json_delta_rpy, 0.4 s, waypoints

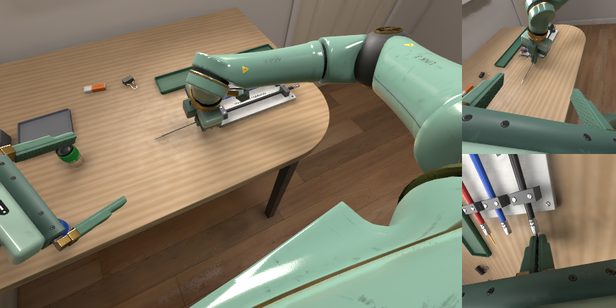R 546 -190 827, 38 3 -92, -92 12 -37, 2. L 399 47 997, 38 -80 -46, -88 -17 -43, 110. Camera 150 -37 1301, 46 -29 -84, -54 -84 0

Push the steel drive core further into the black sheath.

{"right": {"position": {"x": 0.4, "y": 0.0, "z": -0.5}, "rotation": {"roll": 0.0, "pitch": -0.1, "yaw": -0.1}, "grip": 0.15}, "left": {"position": {"x": -0.1, "y": -0.1, "z": 0.1}}}
